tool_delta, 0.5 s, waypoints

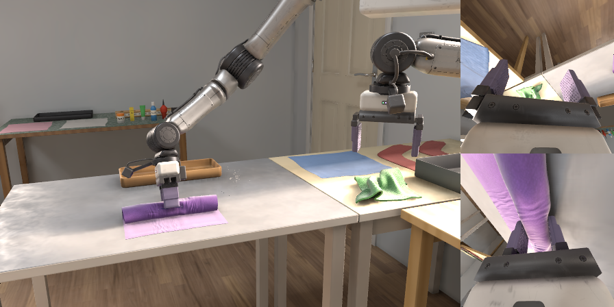R -164 378 973, 11 93 -36, -27 38 89, 38. L 292 182 744, 0 100 0, -90 0 43, 94. Base. Camera 409, -1 25 97, 100 2 0

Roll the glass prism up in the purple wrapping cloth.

R499494504429500500494 L500500500 B500500500
